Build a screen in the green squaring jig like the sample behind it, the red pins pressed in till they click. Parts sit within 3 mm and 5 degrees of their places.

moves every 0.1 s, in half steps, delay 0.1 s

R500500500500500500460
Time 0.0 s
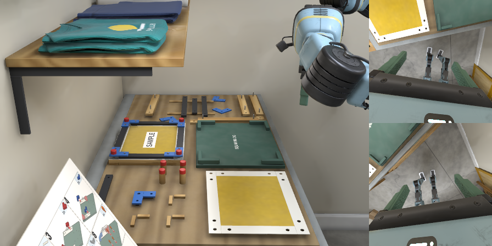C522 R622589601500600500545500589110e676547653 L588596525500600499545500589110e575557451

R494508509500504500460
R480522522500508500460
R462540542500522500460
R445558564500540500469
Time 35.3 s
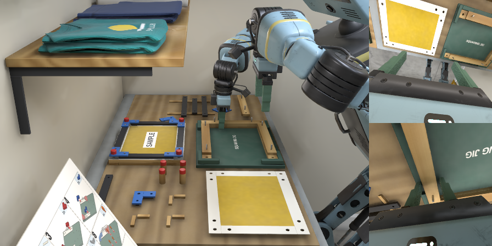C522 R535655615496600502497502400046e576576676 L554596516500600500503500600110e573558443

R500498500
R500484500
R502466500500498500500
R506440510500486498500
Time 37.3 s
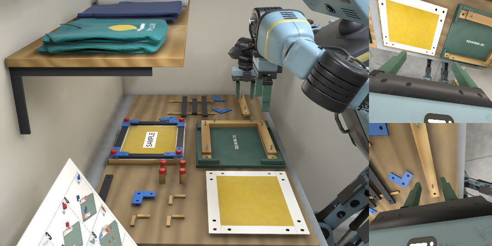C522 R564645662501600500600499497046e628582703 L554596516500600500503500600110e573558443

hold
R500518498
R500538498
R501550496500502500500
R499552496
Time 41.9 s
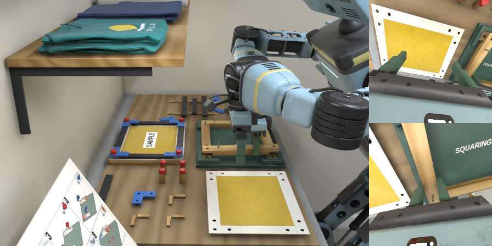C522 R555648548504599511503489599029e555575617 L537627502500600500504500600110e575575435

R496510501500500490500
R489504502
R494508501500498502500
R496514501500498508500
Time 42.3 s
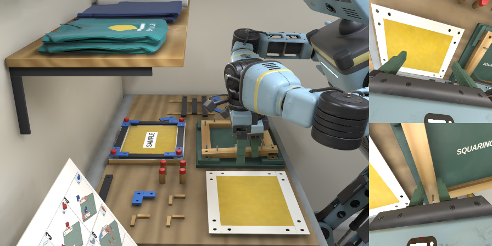C522 R555650548509599511503489599029e555578616 L538627502500600500504500600110e575575435

R498514501500498510500
R500512500500498508500
R500508490
R500504482
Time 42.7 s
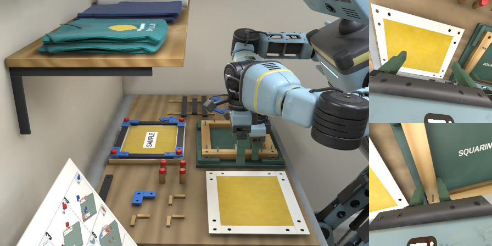C522 R555652548503599511502489599029e555578616 L537627502500600500504500600110e575575435

R501506486496500501500
R504506493488498497500
R505504497483498494500
R502502500483500494500
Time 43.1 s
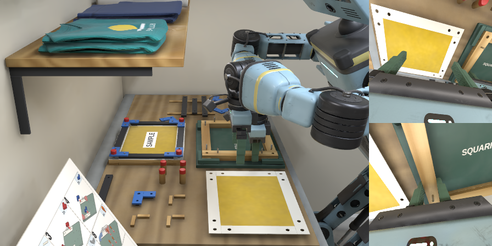C522 R555653547504600505503494600029e555579618 L537627503500600500504500600110e575575435

R498502501489500493500
R492504500
R492508500500500502500
R492510500501500506500
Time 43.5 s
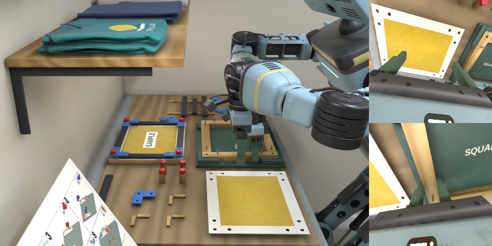C522 R555654547506600501503499600029e555581621 L538627502500600500504500600110e575575435

R494508501 L498502500
R494504501
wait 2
R498500500500500500500
hold
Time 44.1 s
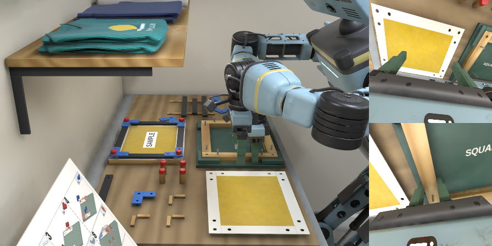C522 R555655547504600501503499600029e555581621 L538627502500600500504500600110e575575435

hold
hold
R500500500
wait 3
R500500500500500500521
hold
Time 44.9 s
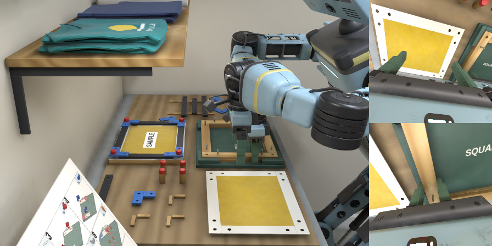C522 R555655547504600501503499600029e555581621 L537627502500600500504500600110e575575435

hold
hold
R500496500 L501500496500502500500
R500480502 L503504480500514500500
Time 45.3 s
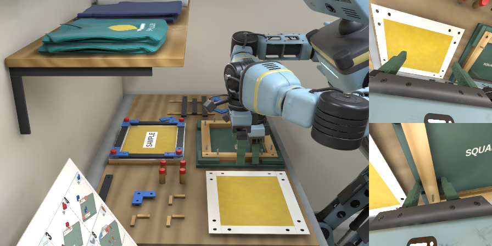C522 R555655547505600501503499600050e555581621 L537627502500600500504500600110e576575435

R498462501500502500500 L504510458500530500500
R499448498500512500500 L507516428500556500500
R497444495500528500500 L510518408498576500500
R492454490501552502500 L511520402498584500500
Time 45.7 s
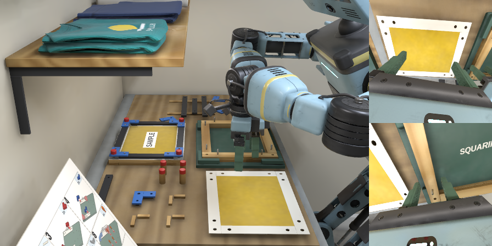C522 R554646547504600500510499600050e555575622 L539629491500600500534500594110e585578427

R489466485501572502500 L511520404500584500500e571510453
R487476478501578502500e502478482 L509520403500584500500e569506461
R481484475501580502500e504478474 L509520403500584502500e568508465
R480492473501582502500 L510522406500582502500
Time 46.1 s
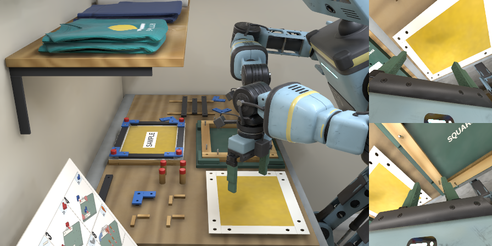C522 R552639544502600500552499585050e555572619 L540633472500600500579500562110e597580419

R480498473502582500500 L512528408498582500500
R478504470502582500500 L507532421498570500500
R478512470502586500500 L505546444498548500500
R481522475502574500500 L504544468498526500500
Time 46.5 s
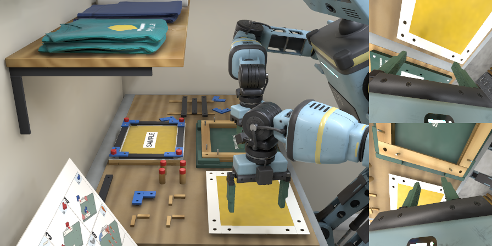C522 R547639537500600500595499531050e556570610 L543640451500600500600500504110e610583414

R486532480501552502500 L501532486
R491532486500530502500 L499516496
R495524495 L500506500
R498516500
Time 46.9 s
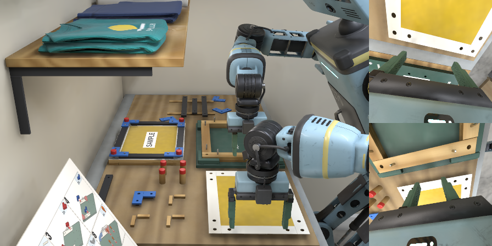C522 R544645533500600501600500497050e556573606 L543646448500600499600500496110e611583414

hold
hold
hold
R502512500500500500530 L505512503502500500470
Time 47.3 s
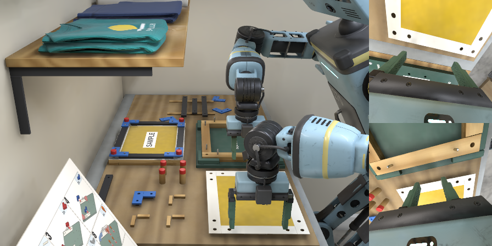C522 R544646533500600501600500497050e556574606 L543646448500600499600500497110e611583414

R506526499 L513526505
R506540499e500514492 L512538503
R502544500 L504544501
R500536500 L500536500
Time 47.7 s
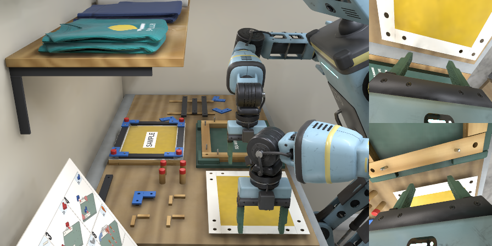C522 R545653533499600501600501497080e556577605 L545653449500600500600500497080e612585413

R500524500 L500524502
R499510494 L500512508
R501502486 L501504513
R500500484 L501500515
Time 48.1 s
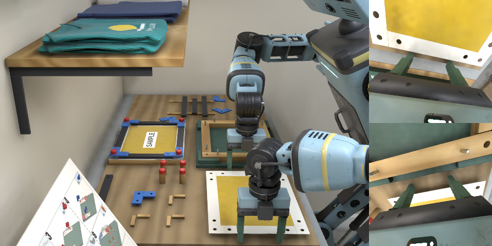C522 R545657533500600501600500497080e556579604 L545657450500600500600500497080e611586414

R499500487 L501498513
R500500490500500500500
L499500512
hold
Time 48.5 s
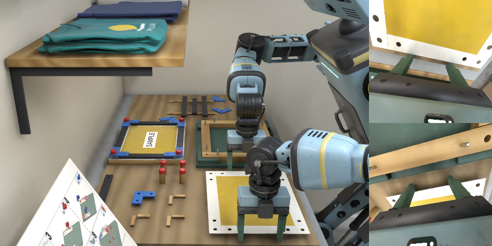C522 R545657531500600503600500497080e557579602 L545657451500600499600500497080e610586414

hold
R500490490 L499488512
R500474490 L499474512
R502448490 L501448515
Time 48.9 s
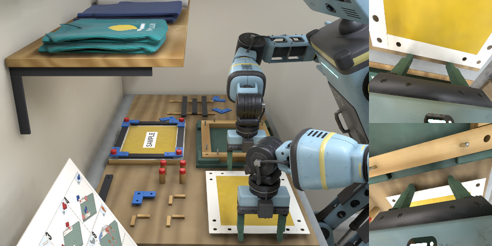C522 R545656531500600503600500497080e557579602 L545656451500600499600500497080e610586414

R503430497 L502432519
R501432523 L501434546
R500448551 L501450574e469486509
R499470572 L499470597e451486517
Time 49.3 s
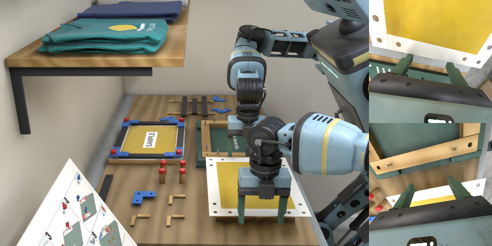C522 R545644534499600504600501497080e556572606 L545644454500600498600500497080e610584414

R499486582 L500488605e441492523
R500496584 L501498609e439496524
R500496584 L501498609506502501500
R502496585 L501498609
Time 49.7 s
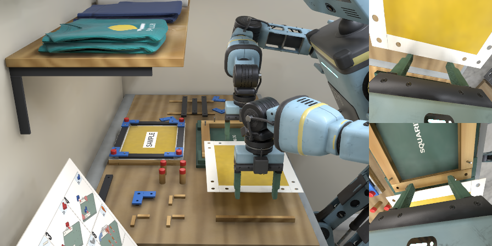C522 R545641553499600503600501497080e556568625 L545641473500600498600500497080e599582418

R502496585e518492589 L501498609
R500498584e525492586 L500498611
R500496584e529496585 L499498609
R503496583e533502584 L501498609
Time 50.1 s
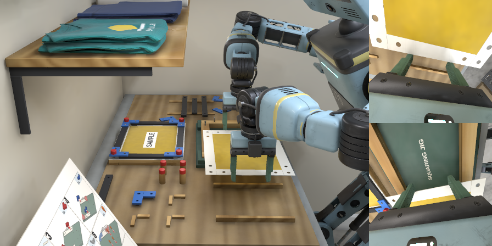C522 R545641577499600503600501497080e562566649 L545641496500600498600500497080e580581431

R503496583e539504585 L500496611
R500498584e543502578 L500496611
R500498584 L500498611
R501496582 L500498611
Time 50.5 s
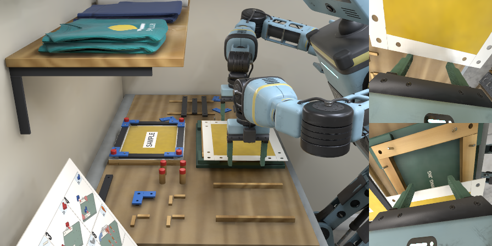C522 R545641595500600503600501497080e569566663 L545641514501600498600499497080e569581442

R503498581 L501498609
R503502573 L500502601
R502506560e549508545 L500508586e469502571
R500510533 L500510562
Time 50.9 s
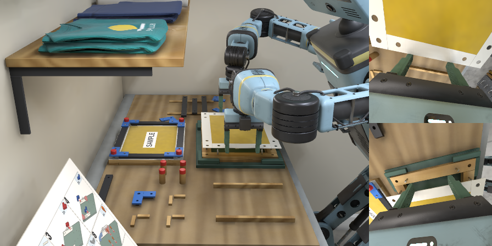C522 R546641617500600503600500497080e583569681 L545642536501600498600499497080e557582462

R500512508 L500510535
L501506521
hold
R503498488 L501498515
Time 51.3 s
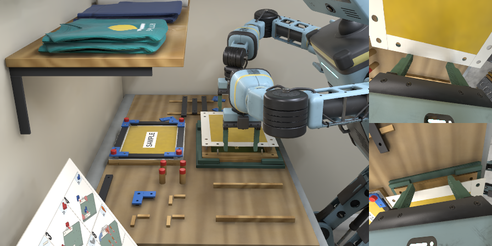C522 R546644621500600503600500497080e584570682 L545644540501600498600499497080e556583465

hold
hold
R501498486
R501502486 L501502513
R503506486 L503506513
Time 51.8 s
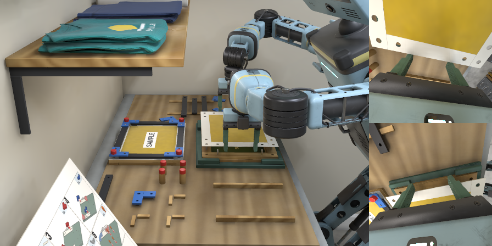C522 R546644621500600504600500497080e584570683 L545644540501600498600499497080e556583465

R503508486 L503508515
R503508486 L503508515506502501500
R503510486 L501508515
R503510486 L501510513
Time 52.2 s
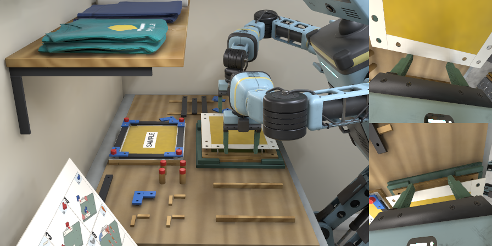C522 R546646621500600504600500497080e584571683 L545646540501600499600499497080e556585465

R501510486 L501510515
R501508486 L501510515
R501508486 L501508515
R501510486 L501508513
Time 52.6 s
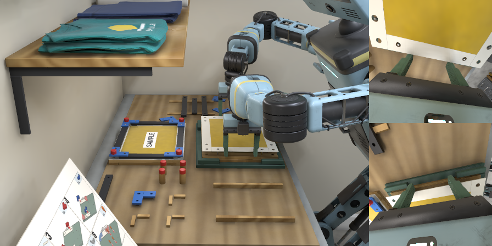C522 R546648621500600504600500496080e584572682 L545649540501600499600499496080e556586465

R501510486 L501508515
R501508486 L501508515
hold
hold
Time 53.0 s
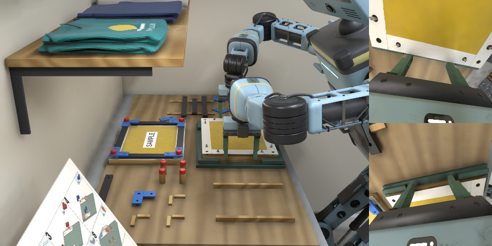C522 R546651621500600504600500496080e583573682 L545650540501600499600499496080e556587465

hold
R501496494 L501502504
R501496502 L501502496
R501498504497500497500
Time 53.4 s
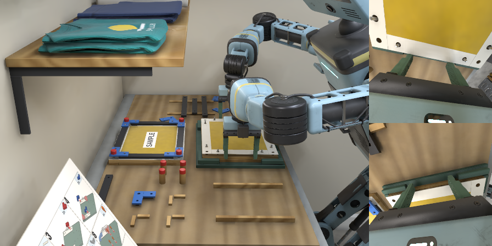C522 R546651621500600503600500496080e584573682 L545650540501600500600499496080e556587464

R499496504 L501498496
R498478501 L499480498
R496456507 L497460497
R481442537e527476515 L491436487
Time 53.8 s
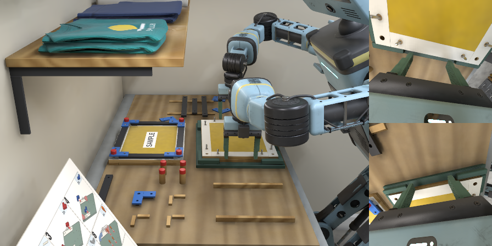C522 R546648622501600502600499496080e585573683 L545649539500600501600500496080e557586463

R461442569e538478521 L481424475498500500500e508454483
R445462594e535496525 L474446469
R435486608500500502500e530506522 L473476469498500500500
R431500615e519512515 L482496479
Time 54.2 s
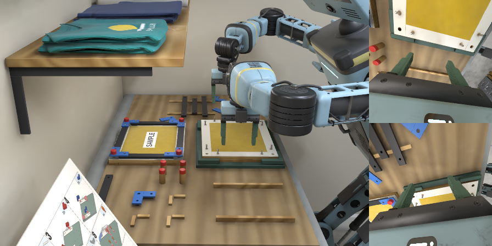C522 R537637638501600501600499496080e593570689 L541635534500600500600500496080e559579458

R434504612e507508506
R447520592 L500500500
R461532567
R479532536
